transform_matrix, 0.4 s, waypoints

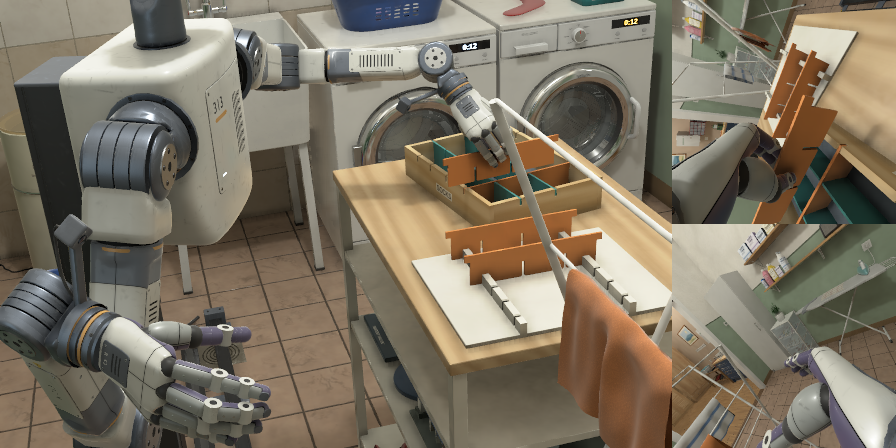R 290 -527 349, 89 36 -27, 38 -92 4, 96, tips 15 -12 123, 21 106 124, 4 106 125, -13 107 122, -28 104 102. L 499 512 126, 47 20 -86, -34 94 3, 0, tips 16 -40 124, 21 -55 125, 4 -53 125, -12 -50 121, -28 -51 109. Base. Camera 536 -1231 851, -19 88 -44, 98 17 -8
right matrix: 0.235 0.383 0.893 0.290 0.138 -0.923 0.360 -0.527 0.962 0.039 -0.269 0.349; gripper: 0.096; thumb: 0.015 -0.012 0.123; index: 0.021 0.106 0.124; middle: 0.004 0.106 0.125; ring: -0.013 0.107 0.122; little: -0.028 0.104 0.102
left matrix: -0.817 -0.339 0.466 0.499 -0.278 0.940 0.196 0.512 -0.504 0.031 -0.863 0.126; gripper: 0.000; thumb: 0.016 -0.040 0.124; index: 0.021 -0.055 0.125; middle: 0.004 -0.053 0.125; ring: -0.012 -0.050 0.121; little: -0.028 -0.051 0.109
base: 0.000 0.000 0.000

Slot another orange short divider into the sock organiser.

right matrix: 0.235 0.383 0.893 0.291 0.138 -0.923 0.359 -0.527 0.962 0.039 -0.270 0.349
left matrix: -0.810 -0.378 0.448 0.459 -0.306 0.925 0.226 0.673 -0.500 0.046 -0.865 0.124; thumb: 0.017 -0.052 0.120; index: 0.021 -0.049 0.123; middle: 0.004 -0.050 0.124; ring: -0.012 -0.048 0.120
